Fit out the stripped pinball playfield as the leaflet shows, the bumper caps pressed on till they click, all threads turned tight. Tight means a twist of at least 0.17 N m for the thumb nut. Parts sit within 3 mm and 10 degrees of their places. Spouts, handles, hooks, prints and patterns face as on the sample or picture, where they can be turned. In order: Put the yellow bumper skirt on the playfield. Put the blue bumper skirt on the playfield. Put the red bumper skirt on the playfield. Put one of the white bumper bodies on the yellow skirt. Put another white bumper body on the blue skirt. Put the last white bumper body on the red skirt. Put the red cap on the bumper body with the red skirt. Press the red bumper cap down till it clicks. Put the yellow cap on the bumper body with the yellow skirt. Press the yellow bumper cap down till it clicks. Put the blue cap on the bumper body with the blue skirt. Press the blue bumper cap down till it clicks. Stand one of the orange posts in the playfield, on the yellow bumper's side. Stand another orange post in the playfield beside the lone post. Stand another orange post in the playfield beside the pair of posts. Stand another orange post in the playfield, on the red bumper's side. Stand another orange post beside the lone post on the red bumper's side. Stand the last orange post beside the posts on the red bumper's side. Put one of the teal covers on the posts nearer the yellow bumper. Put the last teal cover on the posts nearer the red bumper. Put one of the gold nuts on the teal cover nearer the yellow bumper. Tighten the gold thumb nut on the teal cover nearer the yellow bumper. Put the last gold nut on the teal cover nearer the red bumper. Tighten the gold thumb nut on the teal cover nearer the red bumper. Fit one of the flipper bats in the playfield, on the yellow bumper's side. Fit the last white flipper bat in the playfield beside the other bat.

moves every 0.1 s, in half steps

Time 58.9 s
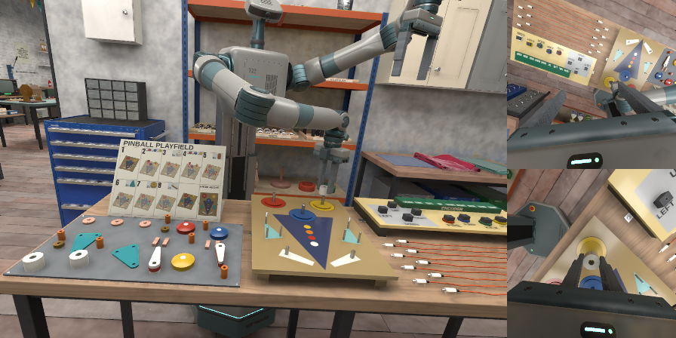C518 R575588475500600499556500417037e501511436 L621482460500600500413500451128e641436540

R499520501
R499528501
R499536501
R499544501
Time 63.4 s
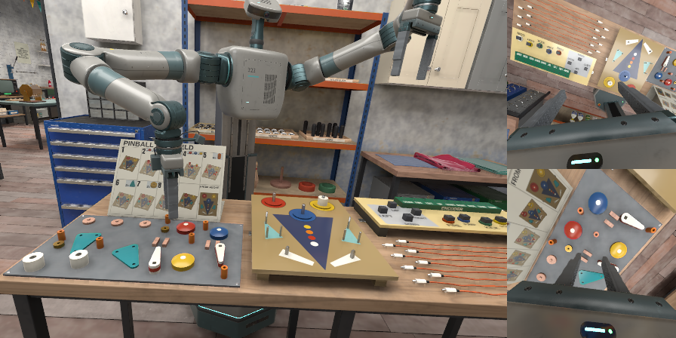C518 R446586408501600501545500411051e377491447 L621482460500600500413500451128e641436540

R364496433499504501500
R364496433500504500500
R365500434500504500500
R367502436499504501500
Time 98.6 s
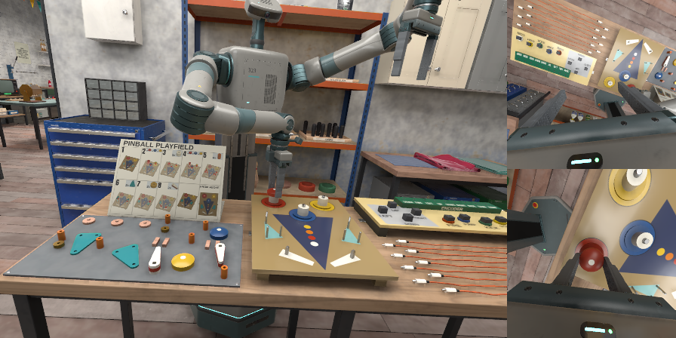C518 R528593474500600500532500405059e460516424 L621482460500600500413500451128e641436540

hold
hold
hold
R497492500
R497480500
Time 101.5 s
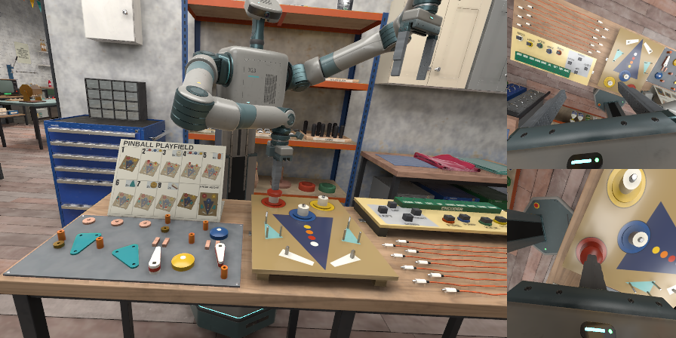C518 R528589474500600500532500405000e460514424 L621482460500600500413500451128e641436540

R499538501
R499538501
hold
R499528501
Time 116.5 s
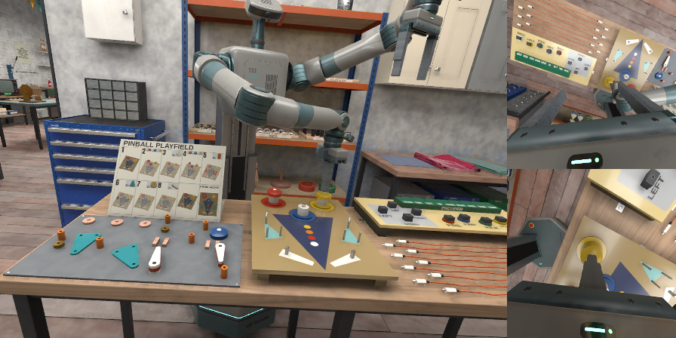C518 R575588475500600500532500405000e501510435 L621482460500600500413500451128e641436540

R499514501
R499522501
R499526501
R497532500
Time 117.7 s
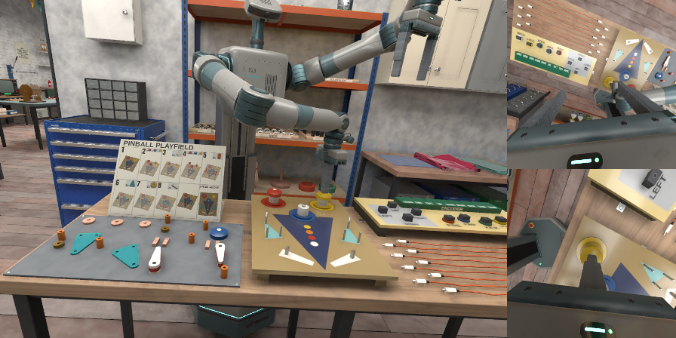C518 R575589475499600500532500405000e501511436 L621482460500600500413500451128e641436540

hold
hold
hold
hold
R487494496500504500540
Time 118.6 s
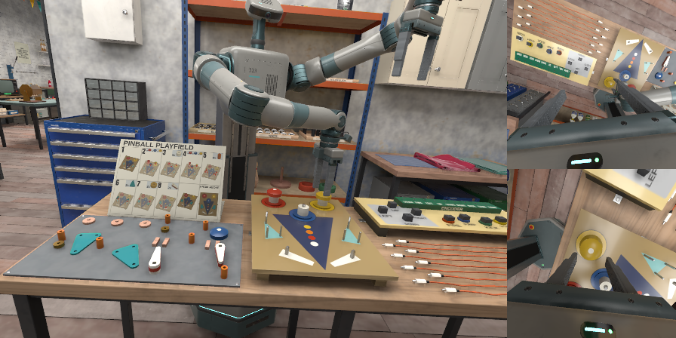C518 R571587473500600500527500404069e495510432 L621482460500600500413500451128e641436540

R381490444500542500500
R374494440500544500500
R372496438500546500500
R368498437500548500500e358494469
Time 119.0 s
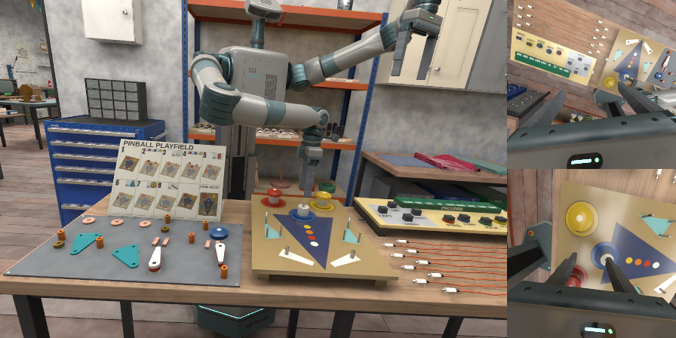C518 R551586463500600500502500400071e475510425 L621482460500600500413500451128e641436540

R367498436500548500500
R364500436500550500500
R364498436501550501500
R364500436501550501500
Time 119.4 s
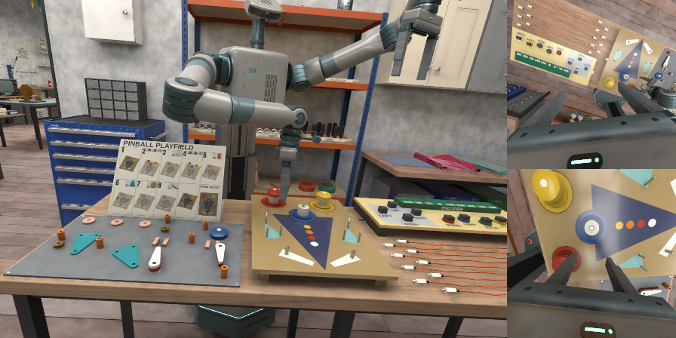C518 R533586453501600500479500402071e452509422 L621482460500600500413500451128e641436540

R365500434500548503500
R367500436499548501500
R368500437499548501500e358476523
R370502439500548500500
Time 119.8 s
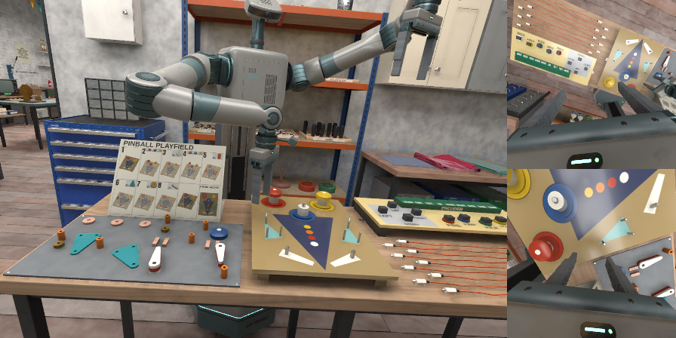C518 R513586443500600500454500411071e428507424 L621482460500600500413500451128e641436540

R374508440500546500500
R383518445500544500500
R393528449499542501500
R407540456499538501500
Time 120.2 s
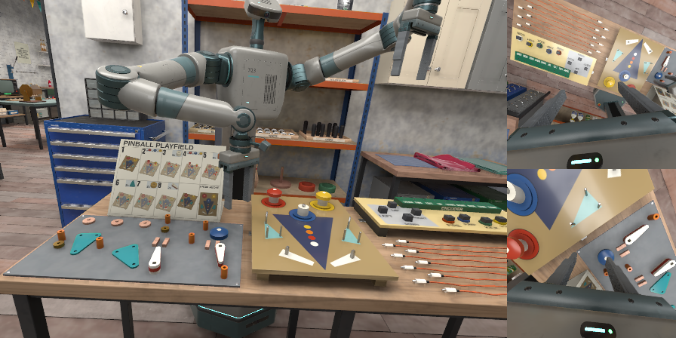C518 R492588432501600500432501427071e408504429 L621482460500600500413500451128e641436540

R423552463499534501500
R443562473500530500500
R462564485500526500500
R480556493500520500500
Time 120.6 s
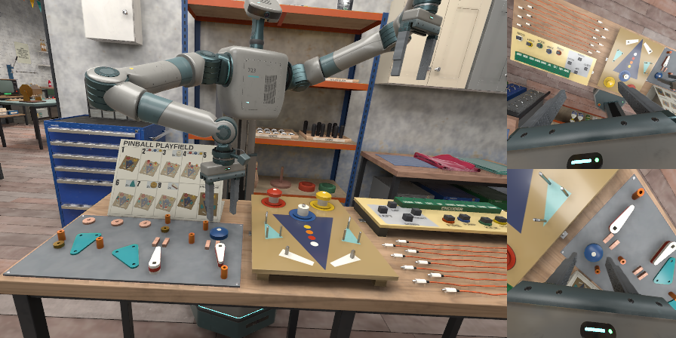C518 R482596427500600500421501439071e400507434 L621482460500600500413500451128e641436540

R490544499
R497528500
hold
hold
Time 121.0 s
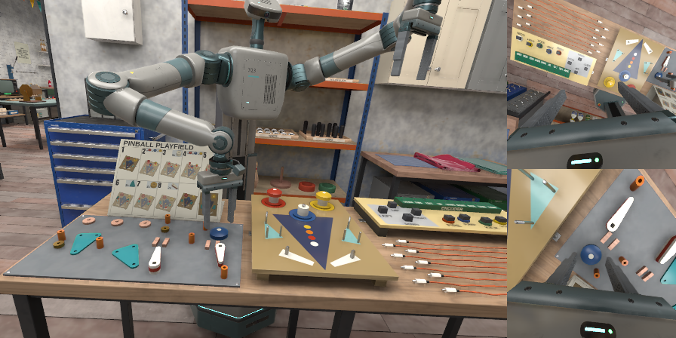C518 R481603427500600501417500444071e400509435 L621482460500600500413500451128e641436540

hold
R500500503
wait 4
R503498503
hold
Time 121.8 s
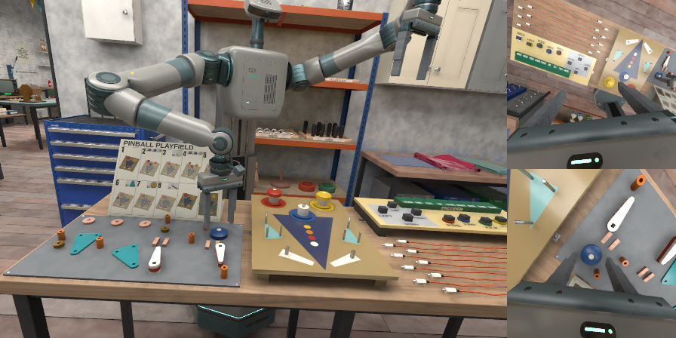C518 R481603427500600501417500444071e400509435 L621482460500600500413500451128e641436540

hold
hold
hold
R500514503e510502495
R500530503497500500500
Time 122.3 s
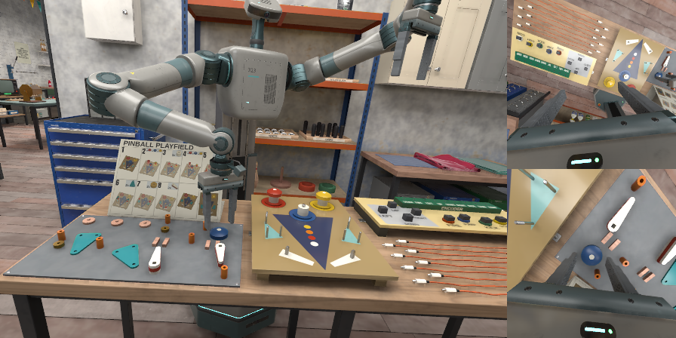C518 R481603427500600501417500444071e400510434 L621482460500600500413500451128e641436540

R500542503
R500544500
R500536503
R499524501
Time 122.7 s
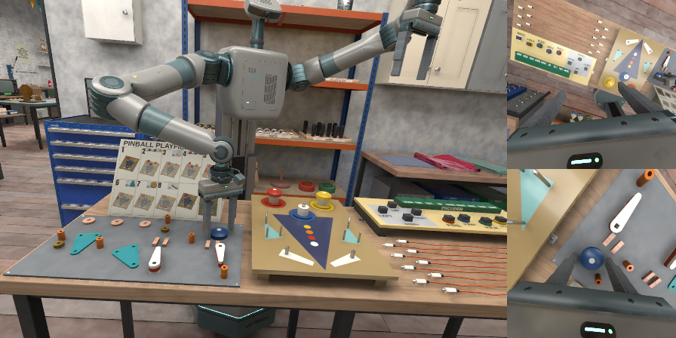C518 R481610427500600500417500444071e402512434 L621482460500600500413500451128e641436540

hold
R500504503
hold
hold
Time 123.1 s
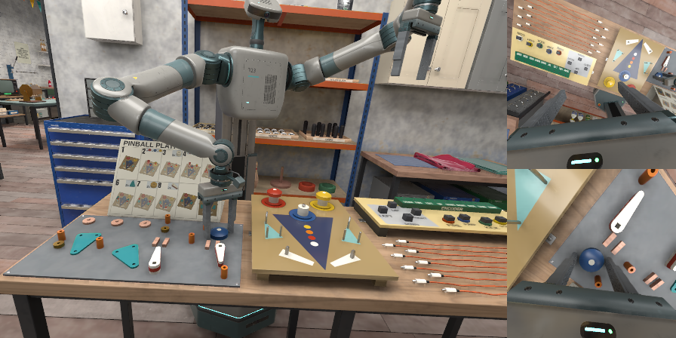C518 R481612427500600499417500444071e402513435 L621482460500600500413500451128e641436540

hold
R500498503500500500460
R500498503500500500460
R500498503500500500460
R500498503500500500490
R500494503500500500490
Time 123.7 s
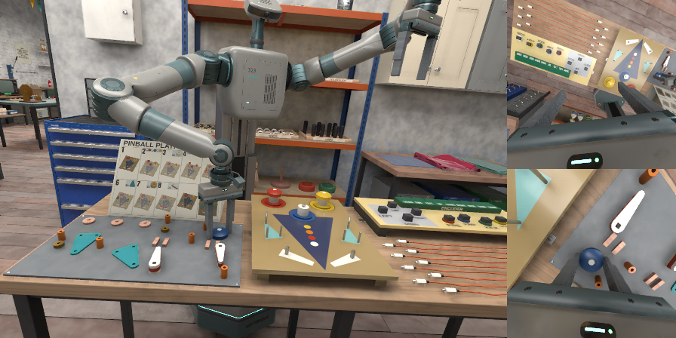C518 R481612427500600499417500444057e402513435 L621482460500600500413500451128e641436540

R500480503500500500490
R501458501
R507432504
R516412506
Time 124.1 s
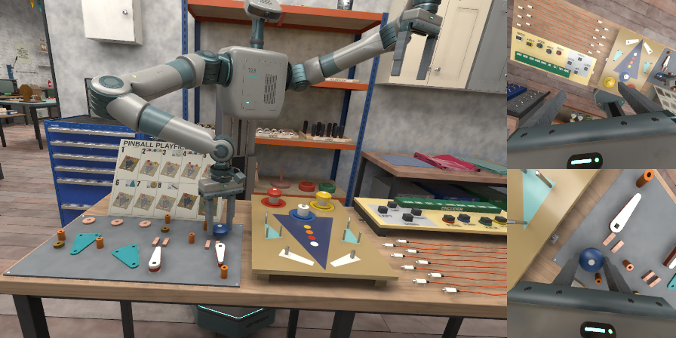C518 R481609427500600500417500444057e401511434 L621482460500600500413500451128e641436540

R535402512
R552402520e540468471
R575414527
R592426535
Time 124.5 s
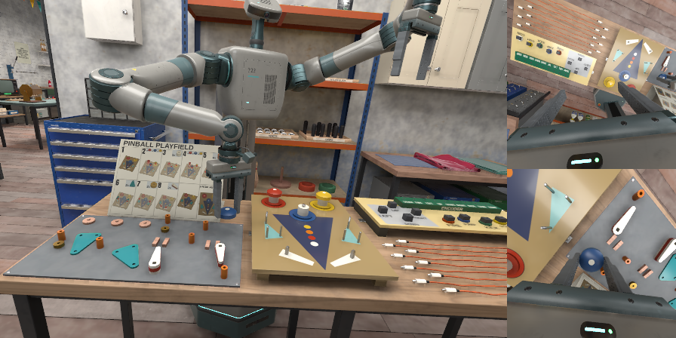C518 R488593429500600499417500444057e405506431 L621482460500600500413500451128e641436540

R608444541
R618458545
R627472548
R631484549e643518470
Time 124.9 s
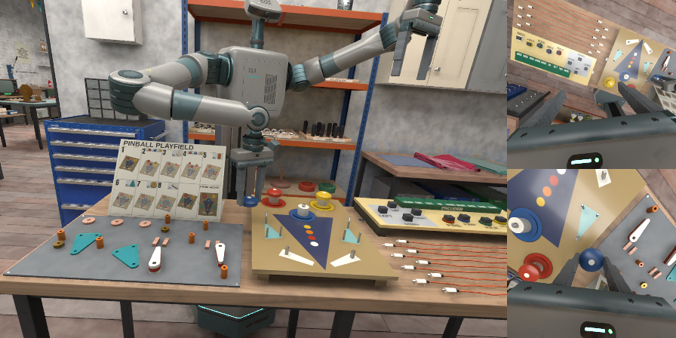C518 R505586435500600500417500444057e422507425 L621482460500600500413500451128e641436540

R636492550e649516476
R636496550
R633498550
R628500549501500499500
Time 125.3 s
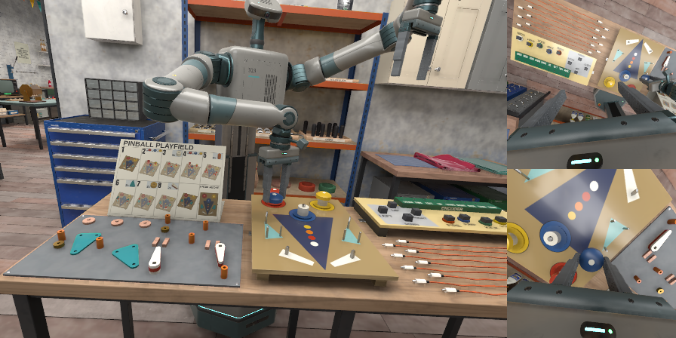C518 R524585442499600500417499444057e445510422 L621482460500600500413500451128e641436540

R623500546
R613504543
R601508537
R584514533
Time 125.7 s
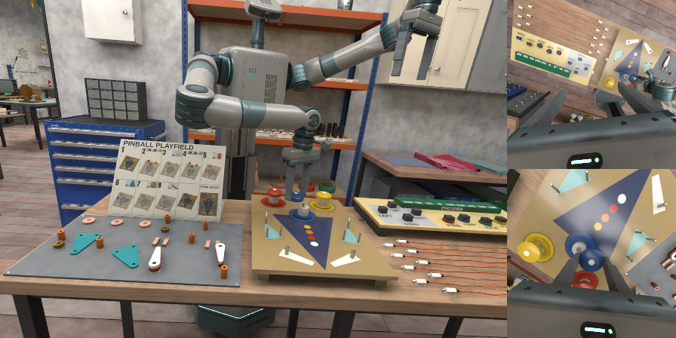C518 R543585449499600500417500444057e464513424 L621482460500600500413500451128e641436540

R558518523
R530522514
R512518505
R501512501
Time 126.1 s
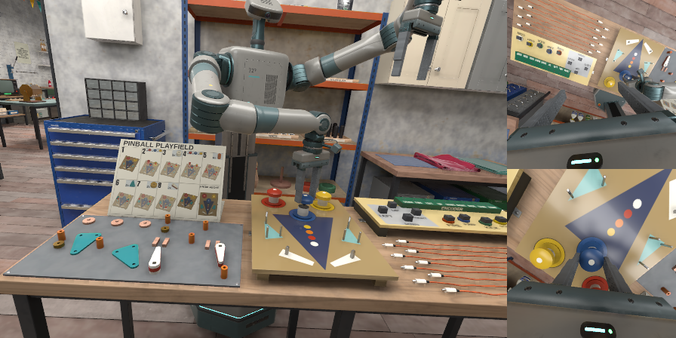C518 R552589452500600500417500444057e471516426 L621482460500600500413500451128e641436540

hold
hold
hold
hold
hold
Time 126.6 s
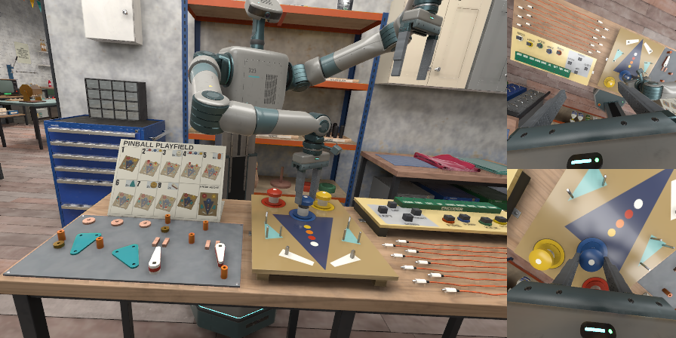C518 R552590452500600500417500444057e471516426 L621482460500600500413500451128e641436540

R496498502
R494498500
hold
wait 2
R497504500
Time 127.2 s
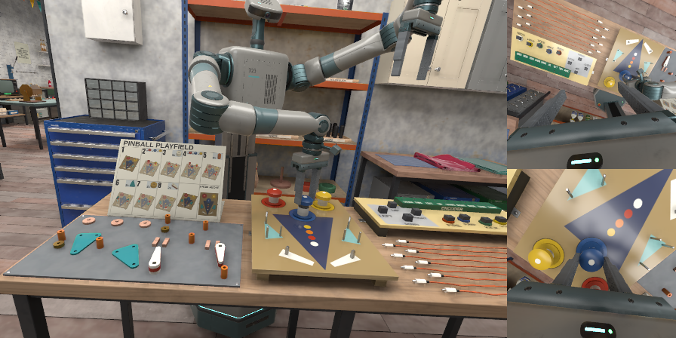C518 R552590452500600500417500444057e471516426 L621482460500600500413500451128e641436540

R497510500
R497514500
R497516500
R497514503
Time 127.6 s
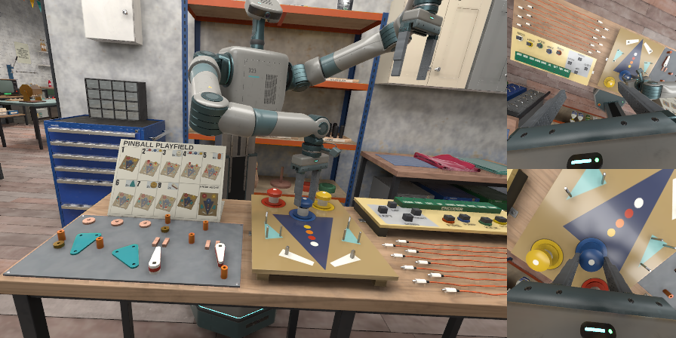C518 R552592452500600500417500444057e471517426 L621482460500600500413500451128e641436540

R497512503
R499508501
hold
hold
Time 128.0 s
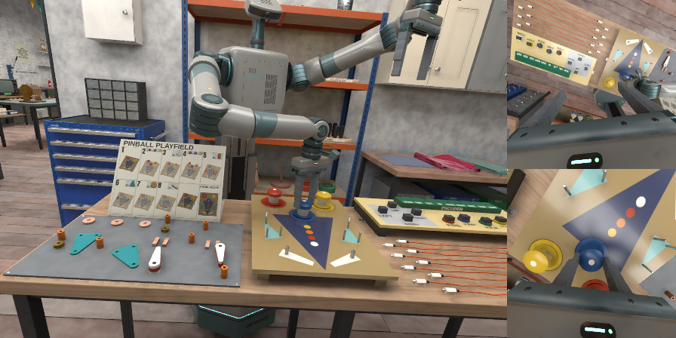C518 R552593452500600500417500444057e471518427 L621482460500600500413500451128e641436540

hold
hold
R499500501500500500513
hold
hold
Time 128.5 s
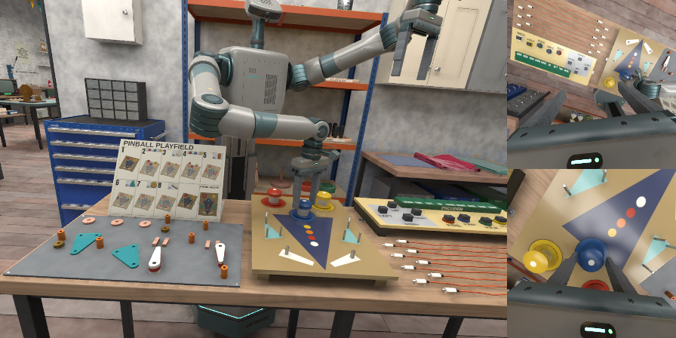C518 R552594452500600500417500444070e471518427 L621482460500600500413500451128e641436540

hold
R499496501
R497486500
R497474500
R497464500
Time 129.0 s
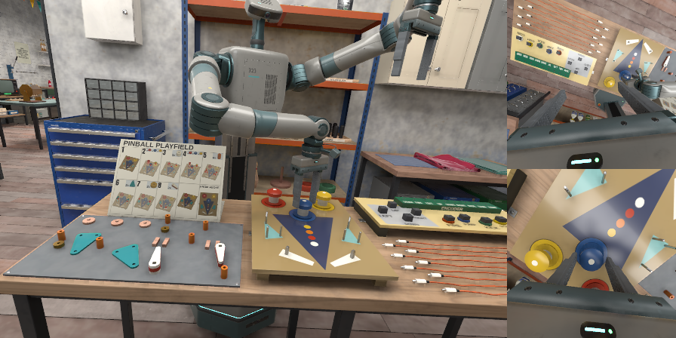C518 R552592452500600500417500444070e471518426 L621482460500600500413500451128e641436540

R497462503
R497472503
hold
R497492500
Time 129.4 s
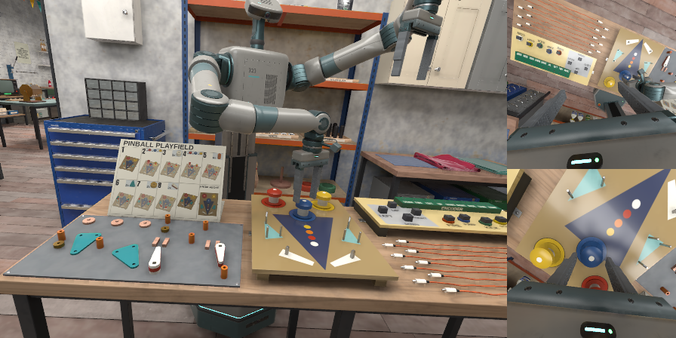C518 R552588452500600500417500444070e471515426 L621482460500600500413500451128e641436540

hold
hold
hold
R499498501500500500460
R499498501500500500460
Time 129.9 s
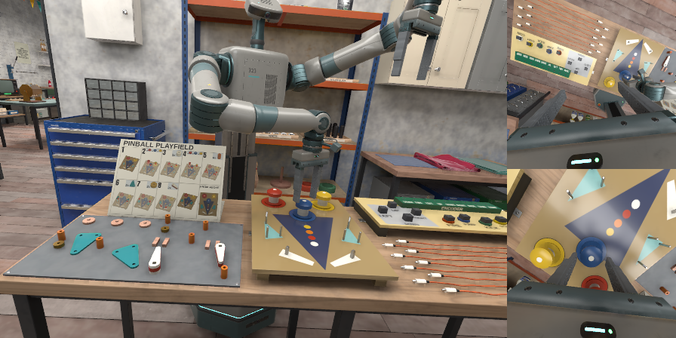C518 R552588452500600500417500444070e471515426 L621482460500600500413500451128e641436540

R499498501500500500460
R499498501500500500461
hold
hold
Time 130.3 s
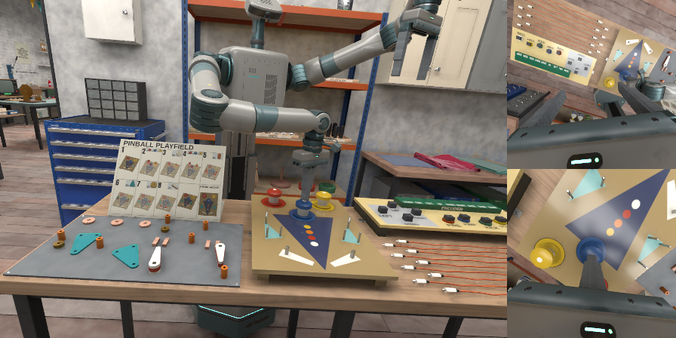C518 R552588452500600500417500444000e471515426 L621482460500600500413500451128e641436540

R499500501
R499506501
R499514501
R499522501
R499526501
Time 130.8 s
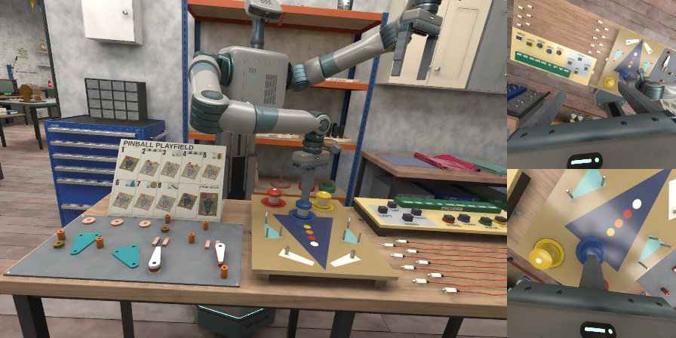C518 R552589452500600500417500444000e471516426 L621482460500600500413500451128e641436540

R497532503e503512506
R496538502
R497538503
R497536503
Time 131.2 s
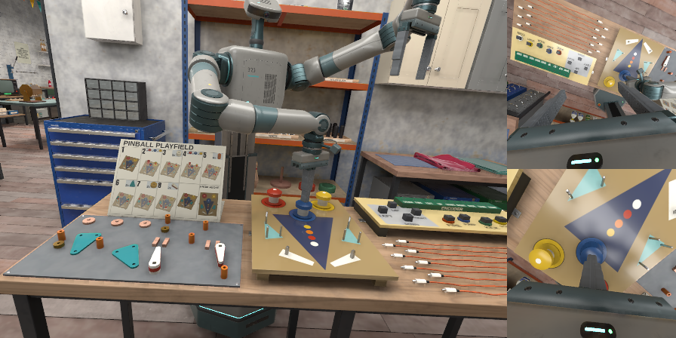C518 R552589452500600500417500444000e471515426 L620482461500600500413500451128e641436540

R497528503
R497518503
R497510503500500500500
R497504503
